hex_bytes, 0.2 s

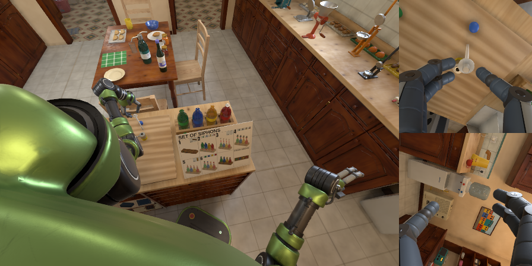R 606 634 165, 94 24 25, 12 -90 41, 80, tips 0 -49 146, 12 48 147, -12 48 147. L -405 736 605, -3 100 -3, 80 4 60, 30, tips 0 24 146, 12 -23 146, -12 -23 147. Base. Camera 934, 0 85 53, 100 0 0

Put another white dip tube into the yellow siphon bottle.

8008008008008008005E28008008008008008008008008008007F984B800800800C17800800800800800800800800800800800800
